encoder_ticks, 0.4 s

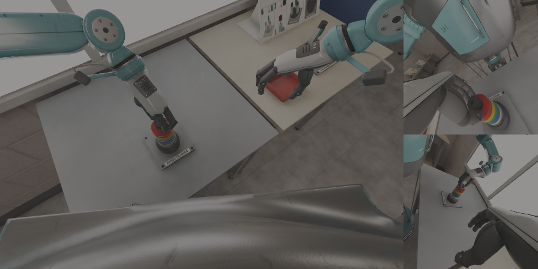R joints 83 73 -79 121 101 -56 -26, 404 -229 1004, 0 0 -100, 36 93 0, 62, tips 15 8 124, 22 85 125, 4 85 125. L joints 98 34 -106 100 126 -65 -82, 375 87 952, 0 1 -100, 71 71 0, 34, tips 15 -22 124, 21 -71 125, 4 -71 126. Torso joints 323. Base. Camera 125 -6 1358, 44 -4 -90, -9 -100 0
2995,2878,1144,3429,3194,1412,1758,62,15,8,124,22,85,125,4,85,125,3164,2430,841,3188,3487,1307,1120,34,15,-22,124,21,-71,125,4,-71,126,323,0,0,2048

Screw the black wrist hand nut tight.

2993,2876,1142,3427,3193,1413,1757,63,15,8,124,22,85,125,4,86,125,3236,2539,739,3366,3323,1609,1571,25,15,-27,124,21,-70,126,4,-66,126,324,0,0,2048
